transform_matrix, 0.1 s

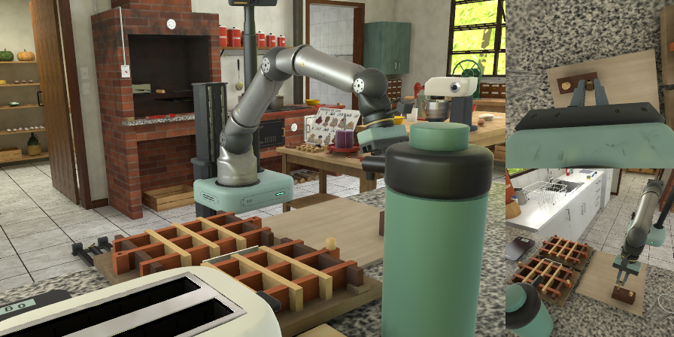R 762 -66 137, 36 -4 -93, -9 -100 0, 16. Base. Camera 1372 -896 395, -79 57 -22, 59 81 -3
matrix: 0.928 -0.093 0.362 0.762 -0.085 -0.996 -0.037 -0.066 0.364 0.004 -0.932 0.137; gripper: 0.016
base: 0.000 0.000 0.000

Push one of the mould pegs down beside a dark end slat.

matrix: 0.923 -0.152 0.354 0.735 -0.141 -0.988 -0.057 -0.106 0.359 0.003 -0.934 0.164; gripper: 0.000
